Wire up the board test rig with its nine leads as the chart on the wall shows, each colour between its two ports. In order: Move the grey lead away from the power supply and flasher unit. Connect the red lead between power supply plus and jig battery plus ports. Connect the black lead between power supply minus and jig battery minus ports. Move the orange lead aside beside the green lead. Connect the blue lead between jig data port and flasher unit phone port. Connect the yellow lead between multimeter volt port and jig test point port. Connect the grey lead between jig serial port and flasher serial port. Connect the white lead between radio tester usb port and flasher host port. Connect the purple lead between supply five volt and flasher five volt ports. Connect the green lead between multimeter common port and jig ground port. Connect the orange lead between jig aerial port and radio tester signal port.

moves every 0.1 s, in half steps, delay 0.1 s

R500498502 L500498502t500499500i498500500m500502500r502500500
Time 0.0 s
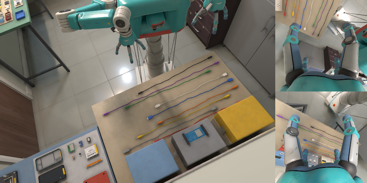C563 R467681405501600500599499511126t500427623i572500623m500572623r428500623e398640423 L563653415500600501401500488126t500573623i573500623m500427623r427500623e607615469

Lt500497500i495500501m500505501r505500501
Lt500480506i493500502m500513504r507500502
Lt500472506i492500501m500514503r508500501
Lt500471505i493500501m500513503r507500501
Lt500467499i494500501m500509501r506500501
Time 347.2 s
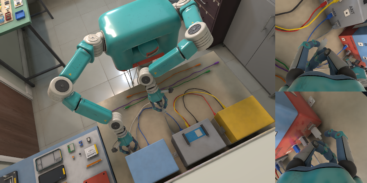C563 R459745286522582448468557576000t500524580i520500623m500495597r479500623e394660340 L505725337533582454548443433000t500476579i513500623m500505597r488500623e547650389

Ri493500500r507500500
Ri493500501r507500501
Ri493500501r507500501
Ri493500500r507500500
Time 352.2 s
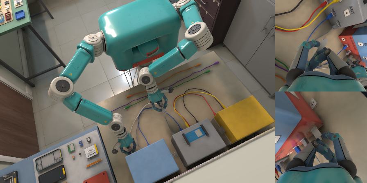C563 R459745285523582448468557576000t500524580i513500623m500495597r493500623e395660340 L505725337533582454548443433000t500476579i513500623m500505597r488500623e547650389

Rr493500500
Rr492500500
Rr497500500
Rr500500501
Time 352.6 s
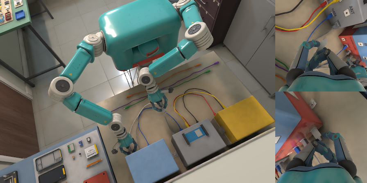C563 R459745285522582448468557576000t500524580i513500623m500495597r485500623e394660340 L505725337533582454548443433000t500476580i513500623m500505597r488500623e547650389

hold
Rr503500500
hold
hold
R499496506
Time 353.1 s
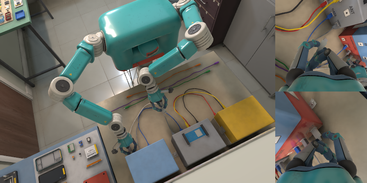C563 R459745285522582448468557576000t500524580i513500623m500495597r487500623e394660340 L505725337533582454548443433000t500476579i513500623m500505597r488500623e547650389

R499494508498500500500
R499494506
hold
hold
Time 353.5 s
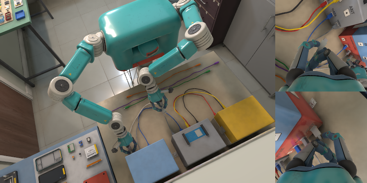C563 R459744286522582447468557575000t500524579i513500623m500495597r487500623e394660340 L505725337533582454548443433000t500476580i513500623m500505597r488500623e547650389

hold
Re488518500
Re473536502
Re469546503
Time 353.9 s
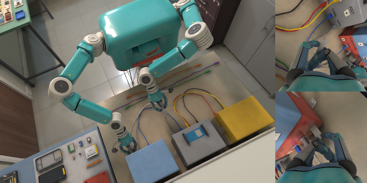C563 R459745286522582447468557575000t500524580i513500623m500495597r487500623e393661340 L505725337533582454548443433000t500476580i513500623m500505597r488500623e547650389

Re473544504
Re479544503
R500494500498502500500e479546505 Le498500500
R498496500e483548506
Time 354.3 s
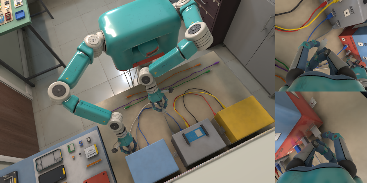C563 R459745286522582448468557576000t500524580i513500623m500495597r487500623e387671341 L505725337533582454548443433000t500476580i513500623m500505597r488500623e547650389

Re483552507
R500496502e482550509
Re489548508
R500496500e493552509
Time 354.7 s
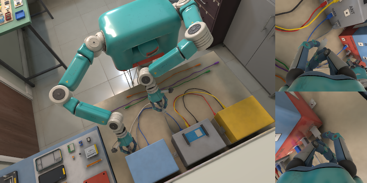C563 R459744286522582447468557575000t500524580i513500623m500495597r487500623e383682342 L505725337533582454548443433000t500476580i513500623m500505597r488500623e547650389

R498498500e492556511
Re496554512
Re498556514
R500496502e502558514
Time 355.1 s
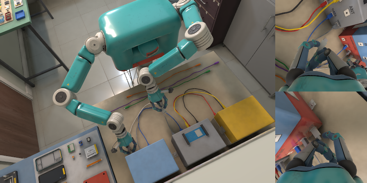C563 R459744286523582447468557575000t500524580i513500623m500495597r487500623e382693345 L505725337533582454548443433000t500476579i513500623m500505597r488500623e547650389

Re506558515
R497494506500502500500e506552517
R491484521e492526515
R482470540e472498514
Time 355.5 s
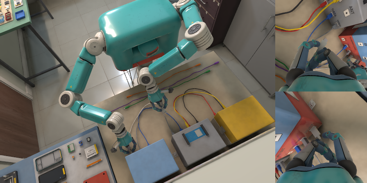C563 R459744287522582447468557576000t500524579i513500623m500495597r487500623e383706348 L505725337533582454548443433000t500476580i513500623m500505597r488500623e547650389

R475454557
R471444570498502500500
R467438572498508500500
R465438572500514498500
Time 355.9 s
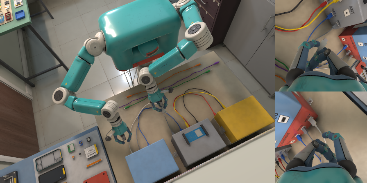C563 R453734300522581446469558575000t500524580i513500623m500495597r487500623e375702351 L505725337533582454548443433000t500476580i513500623m500505597r488500623e547650389

R466436568502516498500
R466434568502518500500
R466434568500518500500
R466436566500516500500
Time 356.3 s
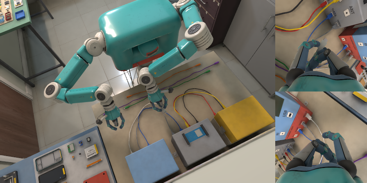C563 R445720315515581444479558579000t500524580i513500623m500495597r487500623e367694354 L505725337533582454548443433000t500476580i513500623m500505597r488500623e547650389

R470444554502514500500
R475454545502512500500
R485468532500508500500e504496499
R491478521500506500500e532572487
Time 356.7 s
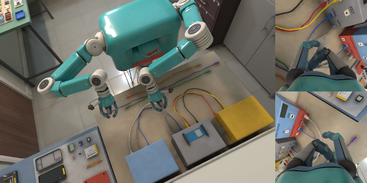C563 R439711325510582443487558580000t500524580i513500623m500495597r487500623e363686356 L505725337533582454548443433000t500476580i513500623m500505597r488500623e547650389

R492488511502506500500e537588485
R493496503e519544495
hold
hold
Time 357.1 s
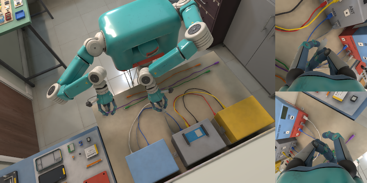C563 R437708328508582443489558581000t500524580i513500623m500495597r487500623e368698354 L505725337533582454548443433000t500476579i513500623m500505597r488500623e547650389

hold
hold
R502498502
hold
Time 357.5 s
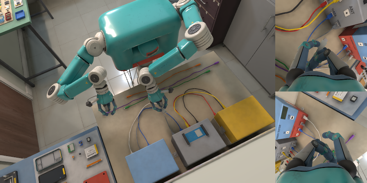C563 R437708328508582443489558581000t500524579i513500623m500495597r487500623e369698354 L505725337533582454548443433000t500476580i513500623m500505597r488500623e547650389

hold
hold
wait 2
Le507510497
Le515528492
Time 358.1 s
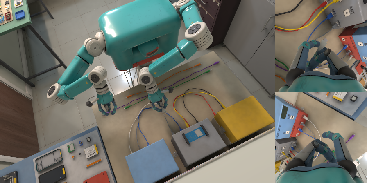C563 R437708328508582443489558581000t500524580i513500623m500495597r487500623e369698354 L505725337533582454548443433000t500476579i513500623m500505597r488500623e547650389

Le518536491
hold
hold
hold
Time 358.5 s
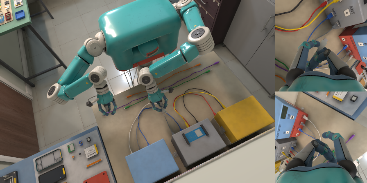C563 R437708328508582443489557581000t500524579i513500623m500495597r487500623e369698354 L505725337533582454548443433000t500476580i513500623m500505597r488500623e549656388

B500500498
B500500492
B500500479
R498496502e510524500 B500500465
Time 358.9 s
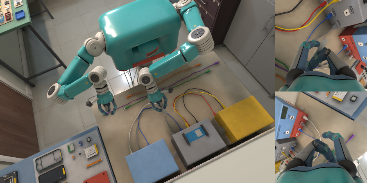C563 R437708328507582443490557581000t500524580i513500623m500495597r487500623e368698354 L505725337533582453548443433000t500476580i513500623m500505597r488500623e549655387

R496496501 L495496503 B500499455
R496498499 L498498500 B500497446
B500496437
R498496502500502500500 B501494432
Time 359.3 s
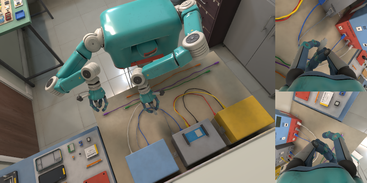C563 R425708333501582442498558582000t500524580i513500623m500495597r487500623e359701370 L493725335528582450540443429000t500476579i513500623m500505597r488500623e542655379

L498496502 B501491430
R498500500 B500489430
B500487429
B501484431
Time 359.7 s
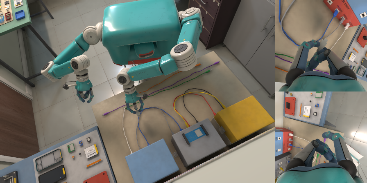C563 R401708349487582444519557580000t500524580i513500623m500495597r487500623e347700397 L468725335515582445522443421000t500476580i513500623m500505597r488500623e527655367

B502482435
B503480443
R502496500 L500498500 B504478455
R502498498500498500500 B504476468
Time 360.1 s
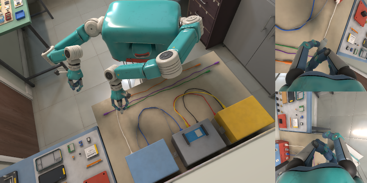C563 R384708368476582448535557574000t500524580i513500623m500495597r487500623e342701426 L447725340504582443505443418000t500476579i513500623m500505597r488500623e511655359

B503474482
R502498500 L502498500 B502474491
R504496503 L504496503
R504496503
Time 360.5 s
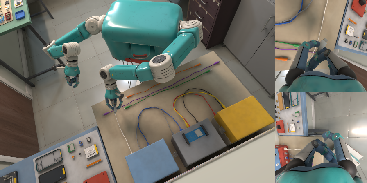C563 R380708373473582449539557572000t500524579i513500623m500495597r487500623e341701434 L440725341500582443500443418000t500476580i513500623m500505597r488500623e506655356

hold
hold
hold
hold
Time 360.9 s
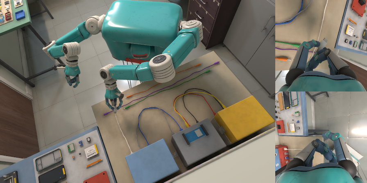C563 R380708373473582450539557572000t500524580i513500623m500495597r487500623e341701434 L440725341499582443499443418000t500476580i513500623m500505597r488500623e506655356

hold
hold
hold
B500500500
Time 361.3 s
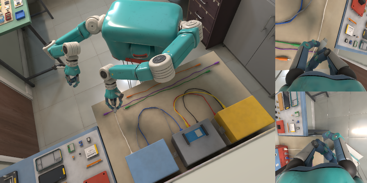C563 R380708373473582450539557572000t500524580i513500623m500495597r487500623e341701434 L440725341499582443499443418000t500476580i513500623m500505597r488500623e505655356

hold
L506490489500494500500
L511482467500488500500
L519476444500480500500
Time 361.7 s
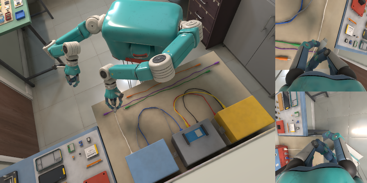C563 R380708374472582450539557572000t500524580i513500623m500495597r487500623e341701434 L440724340500582443501443418000t500476580i513500623m500505597r488500623e506655356

L525470427500472500500
L534474420500470500500
R502498500 L541488419500472500500
L545500418498474500500
